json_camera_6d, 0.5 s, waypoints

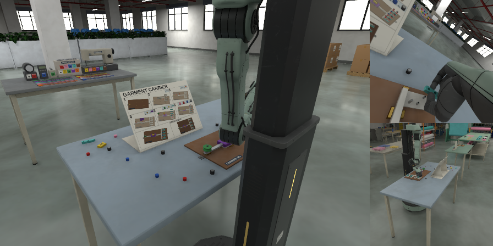R 300 -21 1291, -2 88 47, -39 -43 81, 2, tips 22 40 128, 24 68 131, 8 54 76, -13 51 67. Base. Camera 1387, 0 -92 -40
{"arm": {"position": [0.300, -0.021, 1.291], "rotation": [-0.921, 0.166, -0.351, -0.388, -0.435, 0.813], "gripper": 0.002, "thumb": [0.022, 0.040, 0.128], "index": [0.024, 0.068, 0.131], "middle": [0.008, 0.054, 0.076], "ring": [-0.013, 0.051, 0.067]}, "base": [0.000, 0.000, 0.000]}

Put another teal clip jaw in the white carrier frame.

{"arm": {"position": [0.290, -0.002, 1.258], "rotation": [-0.800, 0.236, -0.551, -0.598, -0.380, 0.706], "gripper": 0.000, "thumb": [0.023, 0.046, 0.126], "index": [0.025, 0.063, 0.128], "middle": [0.008, 0.054, 0.076], "ring": [-0.013, 0.051, 0.068]}, "base": [0.000, 0.000, 0.000]}
